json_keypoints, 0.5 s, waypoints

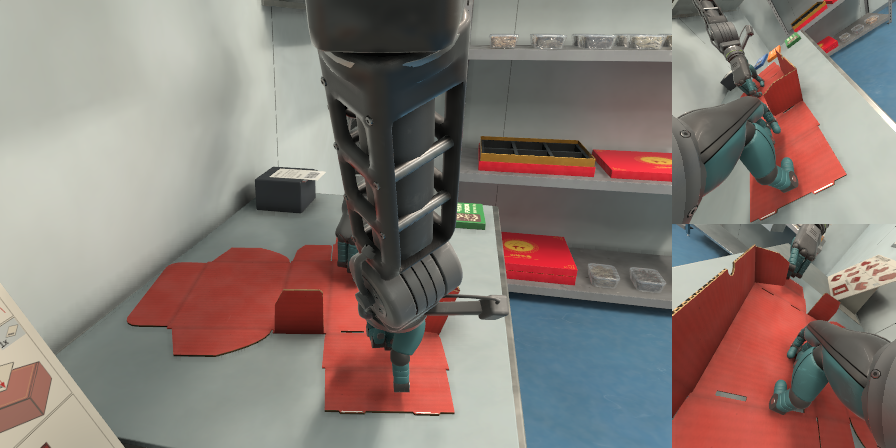R 76 -68 856, 0 1 -100, 24 97 1, 25, tips 17 19 106, 16 74 107, 6 44 74, -10 40 66. L 44 208 876, 2 -10 -99, 0 99 -10, 28, tips 16 -18 107, 16 -77 108, 6 -44 75, -10 -40 66. Base. Camera 106 733 1254, 2 -94 -35, -100 -2 0
{"right": {"points": [76.5, -68.7, 976.1, 70.7, -89.7, 855.9, 81.7, -46.1, 856.2], "thumb": [17.1, 19.2, 106.1], "index": [16.4, 74.5, 106.9], "middle": [5.9, 43.9, 74.4], "ring": [-10.0, 40.3, 66.1]}, "left": {"points": [41.9, 220.4, 995.0, 43.8, 231.9, 873.2, 43.7, 184.4, 878.1], "thumb": [15.9, -17.6, 106.7], "index": [16.0, -77.0, 107.5], "middle": [6.1, -43.7, 74.7], "ring": [-9.9, -39.9, 65.6]}, "base": [0.0, 0.0, 0.000]}

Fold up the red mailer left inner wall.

{"right": {"points": [75.3, -69.4, 961.1, 68.9, -94.9, 841.3, 81.5, -45.6, 840.9], "thumb": [20.2, 18.2, 108.1], "index": [14.4, 83.5, 112.9], "middle": [6.0, 43.9, 74.5], "ring": [-10.0, 40.3, 66.3]}, "left": {"points": [54.8, 271.2, 977.9, 55.6, 281.5, 856.0, 55.5, 234.3, 861.3], "thumb": [15.9, -17.7, 106.7], "index": [16.0, -75.6, 107.5], "middle": [6.1, -43.7, 74.8], "ring": [-9.9, -39.9, 65.5]}, "base": [0.0, 0.1, 0.000]}
